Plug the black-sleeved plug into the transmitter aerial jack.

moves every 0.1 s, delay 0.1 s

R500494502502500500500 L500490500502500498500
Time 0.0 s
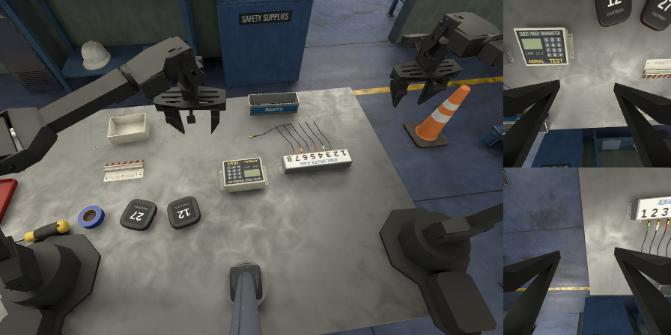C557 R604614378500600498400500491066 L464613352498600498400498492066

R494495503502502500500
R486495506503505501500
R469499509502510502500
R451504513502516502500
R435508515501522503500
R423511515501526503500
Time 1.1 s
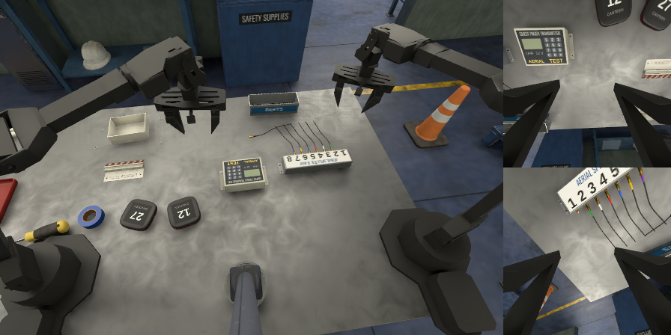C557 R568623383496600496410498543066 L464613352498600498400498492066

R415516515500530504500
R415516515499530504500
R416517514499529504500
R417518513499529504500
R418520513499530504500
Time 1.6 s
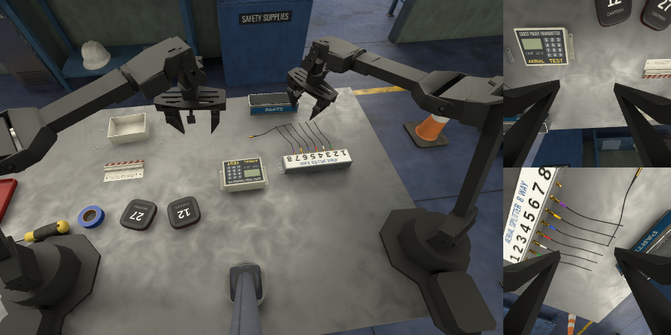C557 R536633388491599495437498578066 L464613352498600498400498492066

R422520512500528504500
R429521511500524504500
R442519509501517504500
R457516507
R472512506502504502500
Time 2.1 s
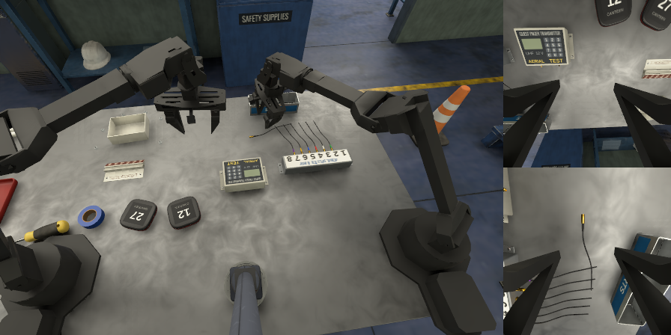C557 R507645392488599496470500595066 L464613351498600498400498492066

R484508504501501501500
R492503503
hold
hold
hold
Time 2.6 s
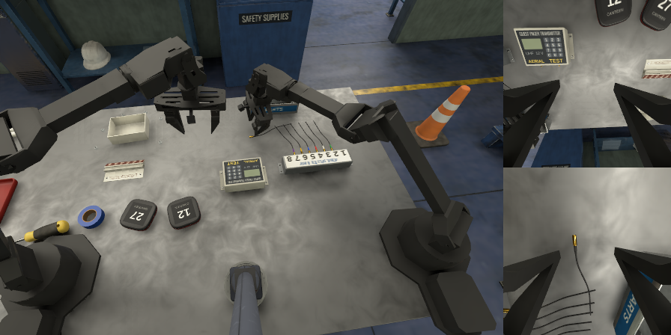C557 R502653393488599495473502596066 L464613351498600498400498492066

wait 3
R495485498503501503460
R495482494504501504460
R496485489504502505460
R494483488
R494486490
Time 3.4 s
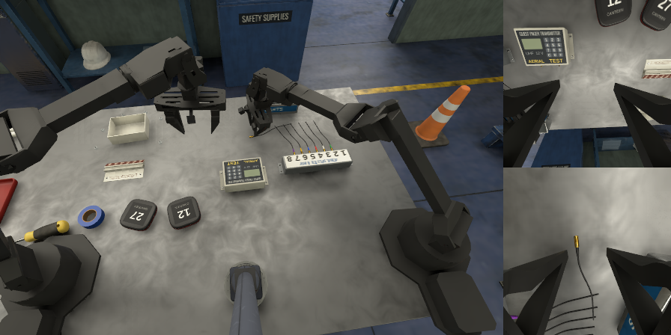C557 R502655391488599496474501597043 L464613351498600498400498492066

R494490493
R496494496
R497496498502500502500
R497492500
R496488500
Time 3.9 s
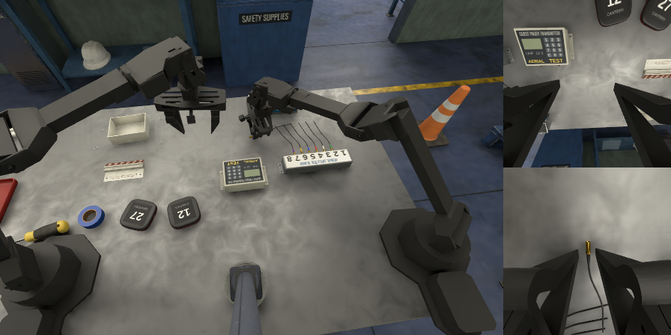C557 R502659388487599496475500597021 L464613351498600498400498492066

hold
hold
R496488500502499502479
hold
hold
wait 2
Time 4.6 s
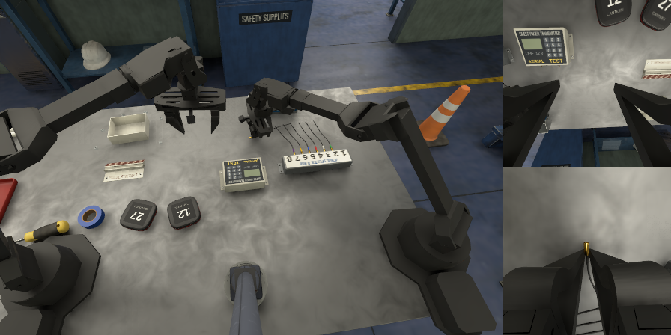C557 R502659388487599496475500597005 L464613351498600498400498492066

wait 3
R494474502503495503500
R491463501505488504500
R490463497505476503500
R487469491505464502500
R486473484505456501500
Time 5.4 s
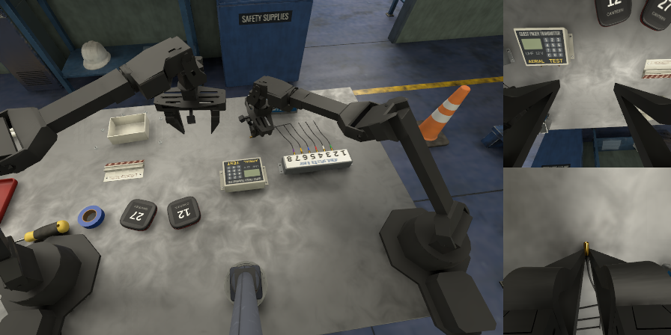C557 R502657387488599495464500593004 L464613351498600498400498492066

R484477479505453501500
R485477475505452501500
R486476474505452501500
R488477474505452501500
R489478475505452502500
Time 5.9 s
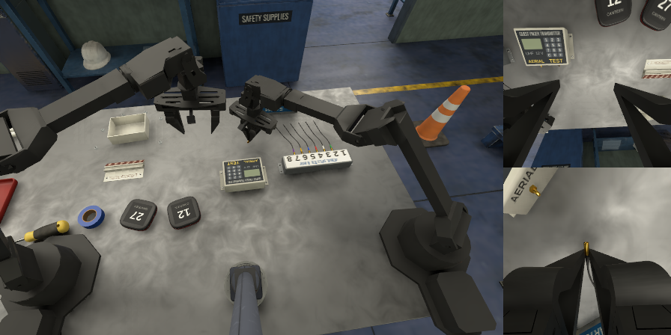C557 R499654379493599492415499553004 L464613351498600498400498492066

R490479477506455502500
R492480479506460503500
R494481481505469503500
R495480483504479503500
R496480486
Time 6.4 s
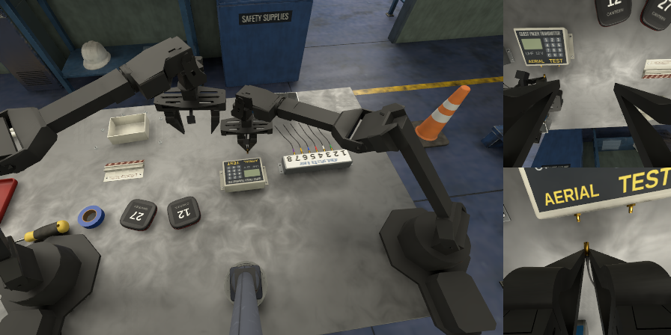C557 R496654369499600493400499495004 L464613351498600498400498492066

R497479488
R496479492
R496479495
hold
hold
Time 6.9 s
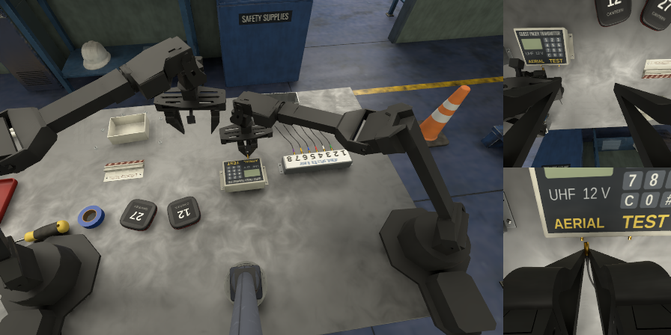C557 R497654365501600493401500486004 L464613351498600498400498492066

hold
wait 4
R496484507498502504500
R497489513495504505500
R499492518495504504500
R502495519
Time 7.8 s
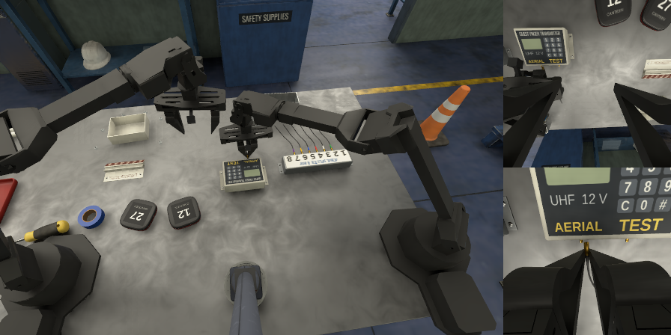C557 R496653364500600490401498487004 L464613351498600498400498492066

R501488511500502503500
R496481500502501504500
R494479494
R495479493
R495477494
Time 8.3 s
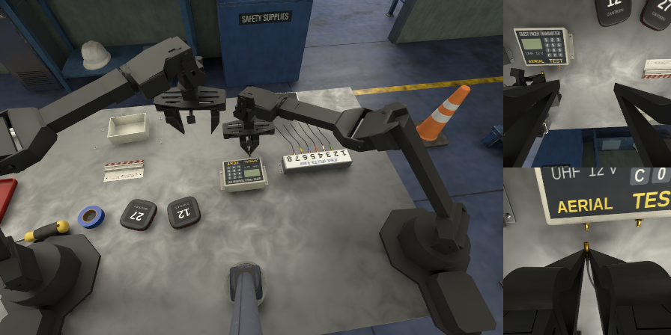C557 R498655368499599487400498491004 L464613351498600498400498492066

R495478496
hold
hold
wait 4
R495479497
R494479494
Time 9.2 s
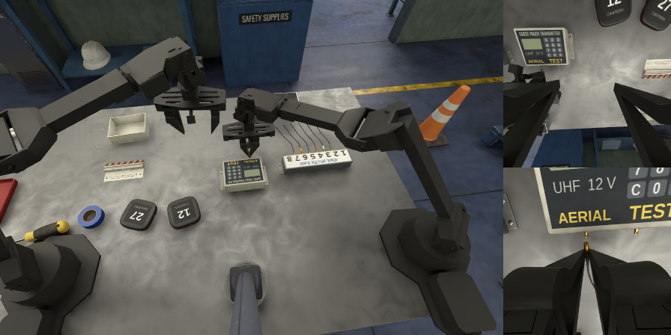C557 R498655366499599487400498490004 L464613351498600498400498492066

R494479494
hold
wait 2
R494486492501499502500
R492493485499498500500
R489495474498496499500
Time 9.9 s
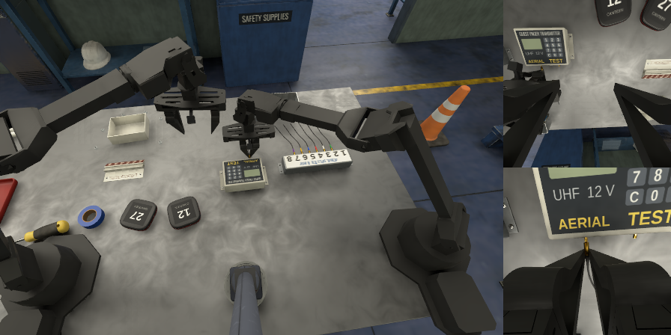C557 R498655365499599487400498491004 L464613351498600498400498492066

R486496463497494498500
R484497454496492497500
R482498445495490496500
R481498441494489496500
R480498439
